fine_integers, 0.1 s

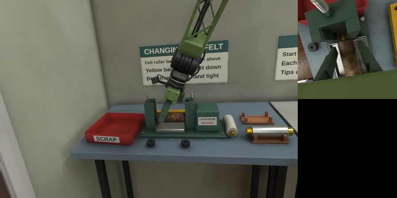R 978 165 54, 21 36 -91, 86 -51 -1, 54. Base. Camera 246 452 411, 90 -30 -33, -34 -93 -9
97840,16497,5417,-25011,-14135,-5480,5370,0,0,0

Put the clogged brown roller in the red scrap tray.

97847,16504,4952,-25021,-14132,-5499,2770,-2,-1,-3
